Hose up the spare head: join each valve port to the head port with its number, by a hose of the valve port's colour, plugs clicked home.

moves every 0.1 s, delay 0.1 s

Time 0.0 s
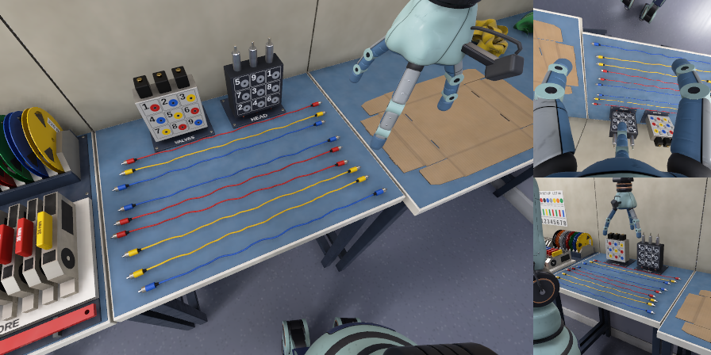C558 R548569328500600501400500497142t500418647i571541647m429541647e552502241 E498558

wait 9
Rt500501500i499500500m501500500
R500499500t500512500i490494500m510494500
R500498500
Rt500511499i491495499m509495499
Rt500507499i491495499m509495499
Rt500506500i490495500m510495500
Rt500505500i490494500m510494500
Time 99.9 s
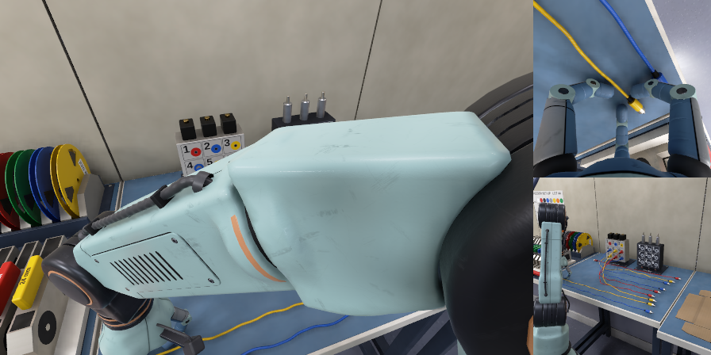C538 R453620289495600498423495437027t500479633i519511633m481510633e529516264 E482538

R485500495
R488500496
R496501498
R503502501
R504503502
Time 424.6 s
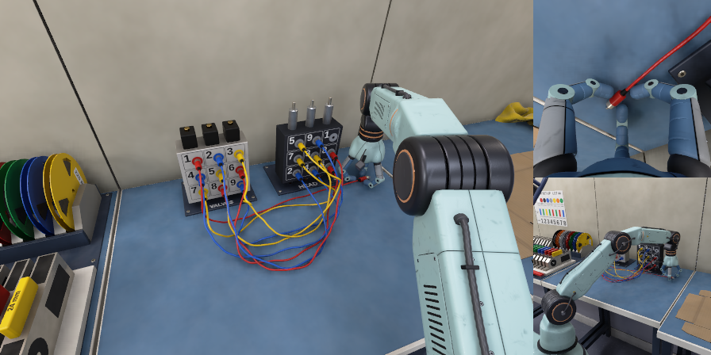C538 R570621402505600502448500585026t500479632i518510632m482510633e556549315 E482538

Rt500504500m504498500
Rt500504500i496498500m504498500
Ri496498500m504498500
Rt500498500m502499500
Rt500504498i494496497m506496496
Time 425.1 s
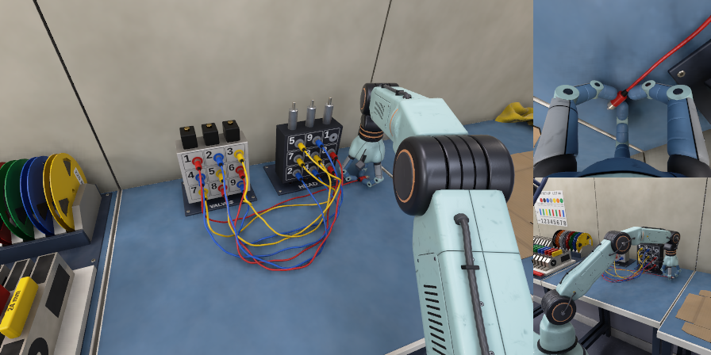C538 R570621402505600502448500585017t500483633i515509633m487508633e556549315 E482538

Rt500513492i483490487m517490486
Rt500521485i476486476m525485475
Rt500522483i476485475m524484474
Rt500521485i480486479m519484479
Rt500517489i483488485m514486485
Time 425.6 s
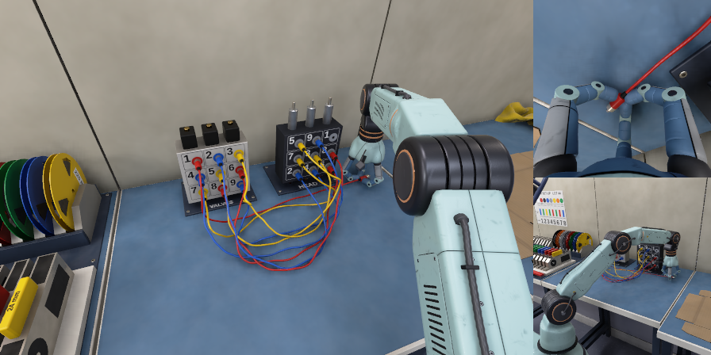C538 R570622402505600502448501585007t500485631i508507629m496508629e556550315 E482538

Rt500516490i485489487m513487487
hold
Rt500517489i484488486
R500493500t500514492i487490490m510488490
R500482500t500512494i490492493m507490493
R498471496501495500500t500510495i492493494m505491494
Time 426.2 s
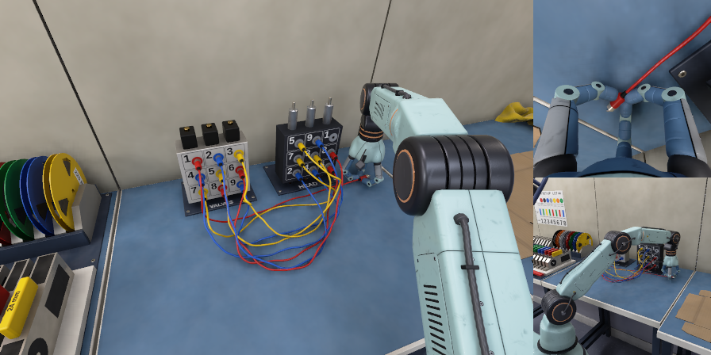C538 R570620402505600502448501585008t500485632i508507630m496508630e556549315 E482538

R494463491503487498500t500510495i493493495m504492495
R491460485505480497500t500509495i494494496m504492496
R490461482506476497500t500509495i495495496m503493496
R490462481507473497500i495495496m503493496
R489464481507472497500
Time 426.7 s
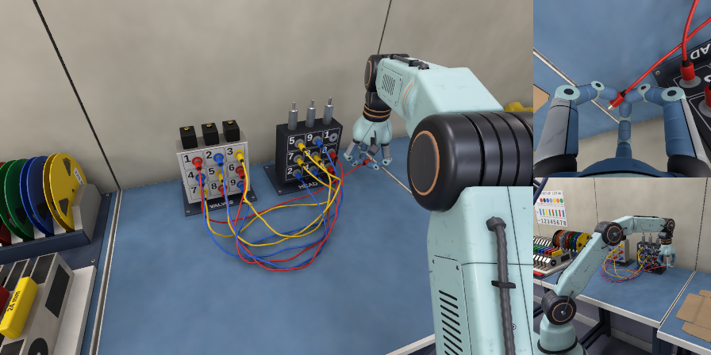C538 R567601397507599511426498568009t500484633i509507631m495508631e553536303 E482538

R488467482507473496500i494494495m504492495
R488473484507473496500t500510494i493494494
R488479486507473497500i493494495
R487484488507473497500
R487490489507473497500
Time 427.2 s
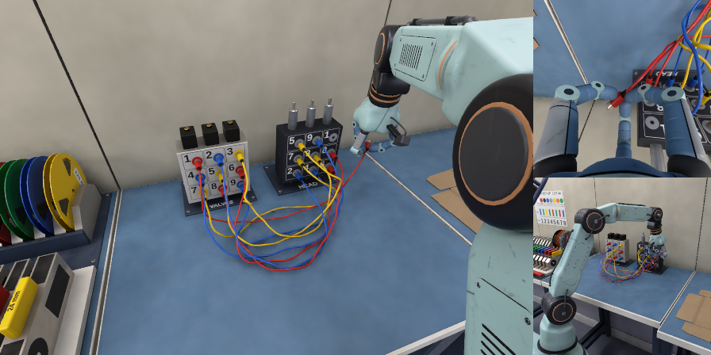C538 R560584388504596528402498521009t500484633i509507631m495508631e549521284 E482538

R486495491507473497500
R486499493507473497500
R486502495507473497500
R486507500507475497500
R485512508506479497500
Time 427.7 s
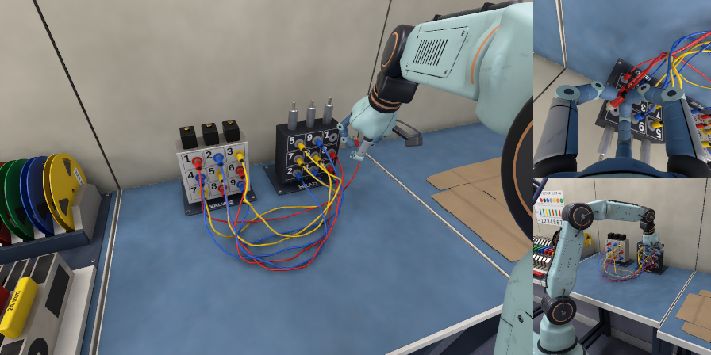C538 R552582384492591540405505470009t500484633i508507631m495508631e548516272 E482538

R487513514503486498500
R492512514t500508495i495495496m503493496
R496508510t500507496i497496497m502494497
R499504506
R500501502501500500500
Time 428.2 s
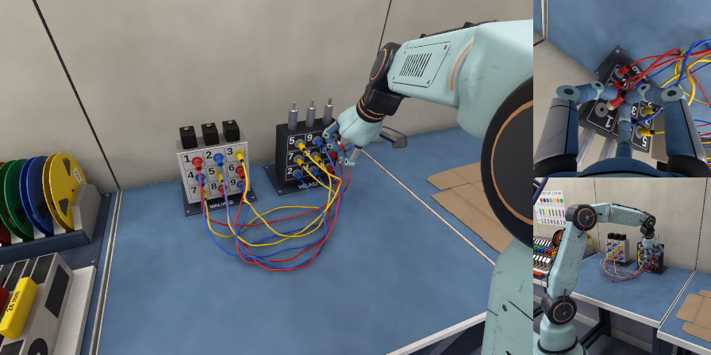C538 R546588390486590542414510451009t500484633i509508631m495508631e548518277 E482538

R500501501
hold
R500500500
hold
hold
R499500505501498500500
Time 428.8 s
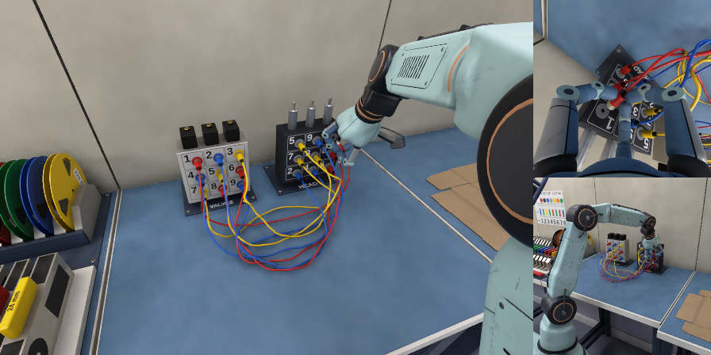C538 R546588390486589543414510451009t500484633i509508631m495508631e548518277 E482538

R498500509502497499500
R498500509502498499500
R498500507
R498500505
R498500504
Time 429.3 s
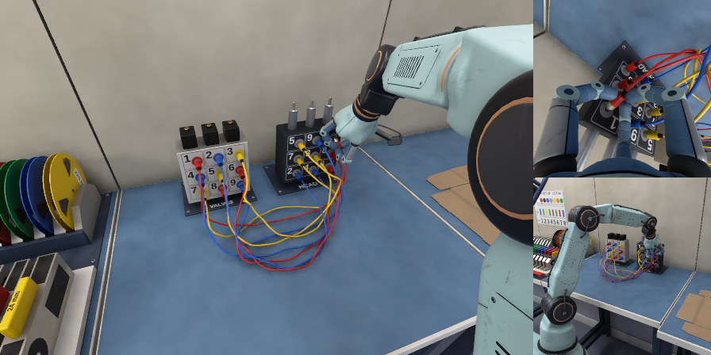C538 R546588394486588545415512448009t500484633i509508631m495508631e548519280 E482538

R498498503502501501500t500508496i495495496m502493497
R498496503503501502500t500509495i494494495m503493496
R498495502504502503500i493494495m503492496
R498494501505502504500
R498494501506502504500
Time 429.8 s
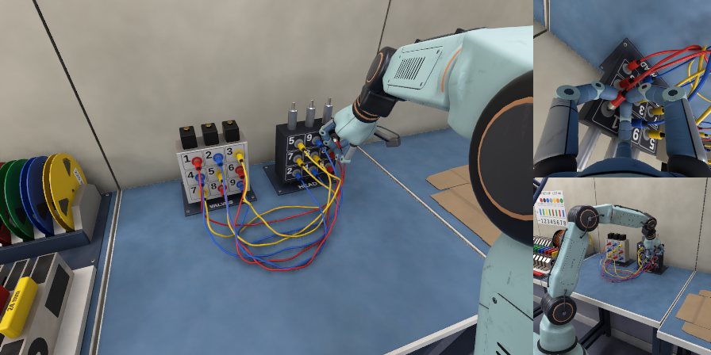C538 R545588394484586548414511451009t500484633i510508631m496509631e548519279 E482538

R498494501506503504500
R497494501507503504500
R497494501507503504500
R498495502507503504500
R499496502507503504500
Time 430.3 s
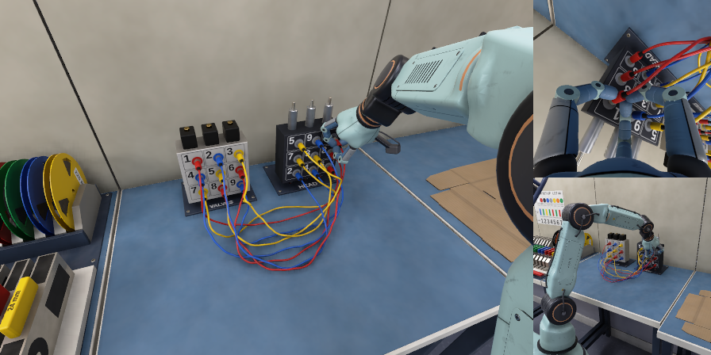C538 R544585394480578559410510457010t500484634i510508631m496509631e547516272 E482538

R499497502504502503500
hold
hold
R498498502
Rt500516489i486490489m510488488
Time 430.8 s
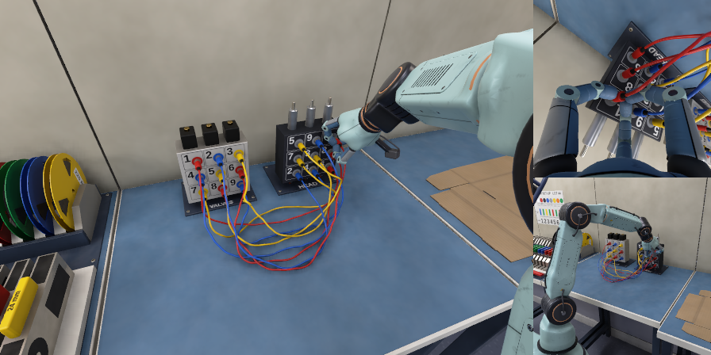C538 R544585394479575563409509460009t500484634i509507630m496509631e547515271 E482538

R497498502t500523482i479486479m518483477
Rt500526479i476484475m521482473
R496499502t500526478
R496499502
hold
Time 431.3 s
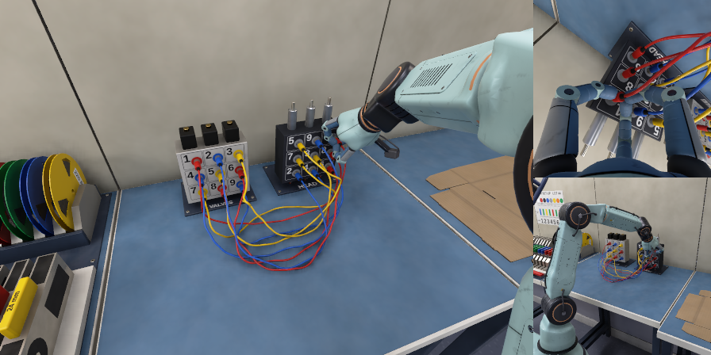C538 R544585394479575563409509460008t500484634i509506630m497508630e547515271 E482538

hold
R497499502499499499500
R497500502498499499500
R495500505
R494499509
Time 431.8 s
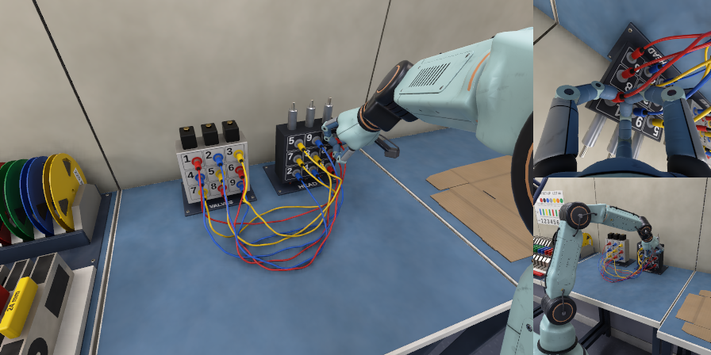C538 R544585394480576562409509460008t500484634i509506630m497508630e547515272 E482538

R493499512
R493499513
R493499513
R493499512
hold
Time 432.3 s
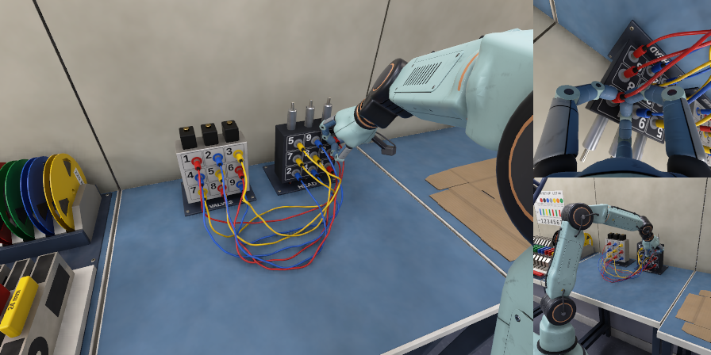C538 R543585396480576561409508460008t500484634i510506629m498508630e547516274 E482538

hold
hold
R495499506
R496499501
R497500499
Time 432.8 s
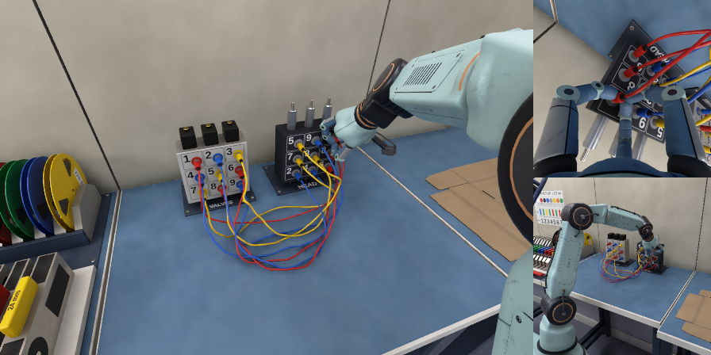C538 R544585396480576562409508460008t500484634i510506629m498508630e547516274 E482538

R497500498
hold
Rt500526478i475485475
Rm520482473
hold
Rt500526479m520483474
Rt500520484i482489483m513486482
R497499499t500506494i496497496m498495495
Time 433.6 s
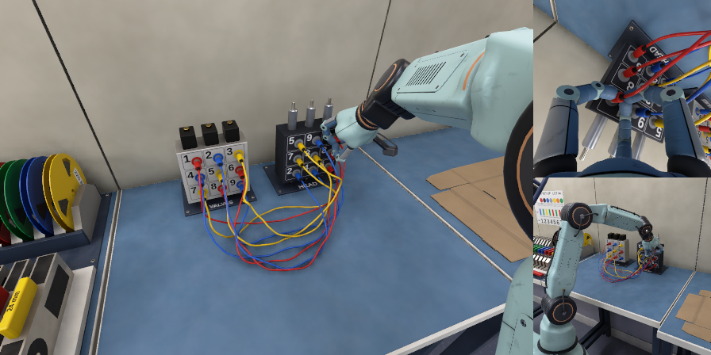C538 R544585395480576562409509460007t500484634i509506630m497508631e547516272 E482538

Rt500496499i508504502m486502501
R498499499500500500500t500495499i511505503m486505502
Rt500496499i512506504m486505503
Rt500497498i507503502m487504504
Rt500499499i502501501m488503504
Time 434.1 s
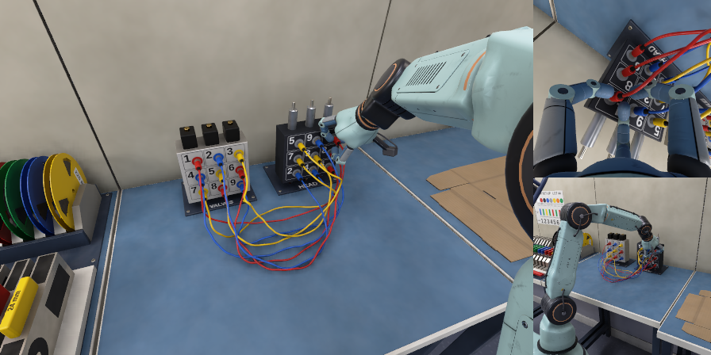C538 R543585394480576562409509459023t500478633i518511633m488510630e547515272 E482538

R499500502i499500500m488502504
Rt500501500m487502504
R499499502m487501504
R499498500m486501504
R500495498498501499500m486501505
R503489490496501499500m487501505
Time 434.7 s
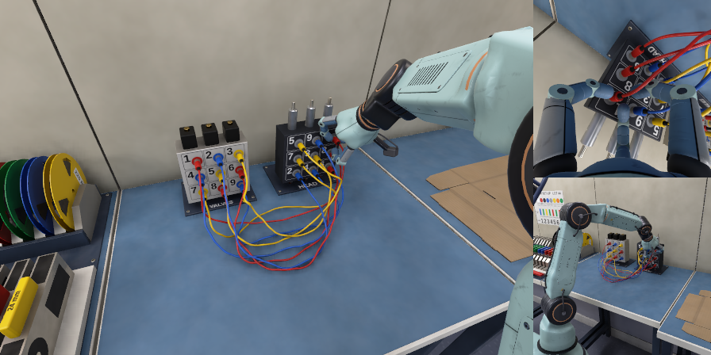C538 R544584394480576562409509459027t500478632i519511633m483511632e547515271 E482538

R508485482494500498500
R518484476m502500499
R527485474m508499498
R534488472500500501500m509499497
R537491473502500501500
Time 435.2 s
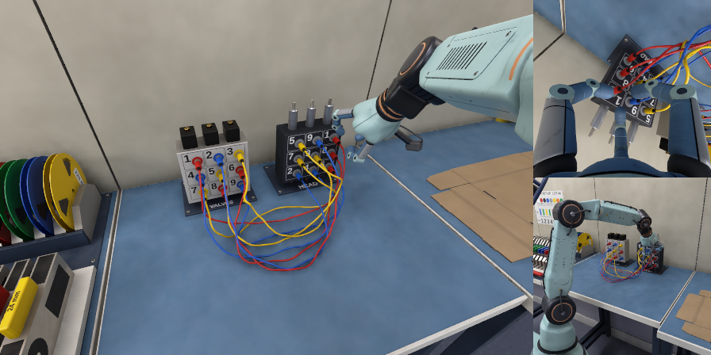C538 R551577383481580558409508459031t500478632i518511633m475512635e547513263 E482538

R539492474503500501500
R537492476503500501500
R528494482
R519497487501501500500
R509499494
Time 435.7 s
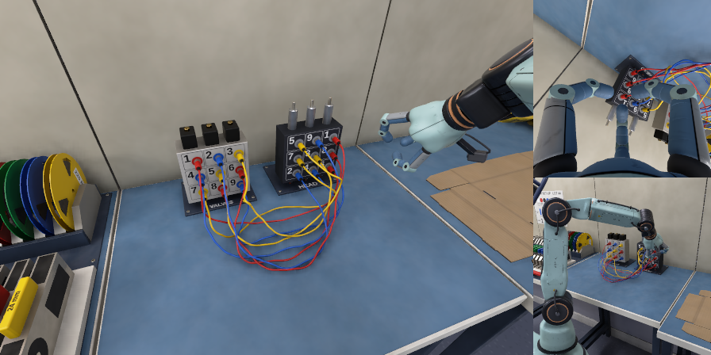C538 R570573370479576561409508459028t500478632i518511633m481511633e545511255 E482538

hold
R500500500
hold
hold
hold
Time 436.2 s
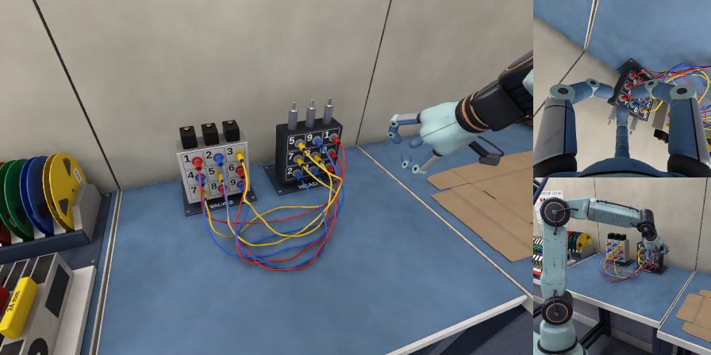C538 R573572368480576562409509460028t500478632i518511633m481511633e544511254 E482538

hold
hold
hold
hold
hold
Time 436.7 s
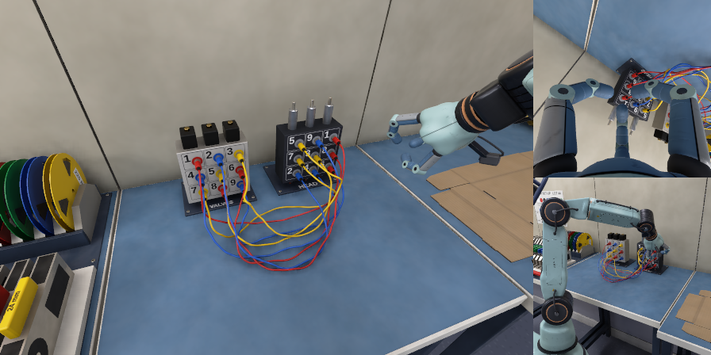C538 R573572368480576562409509460028t500478632i518511633m481511633e544511254 E482538

done
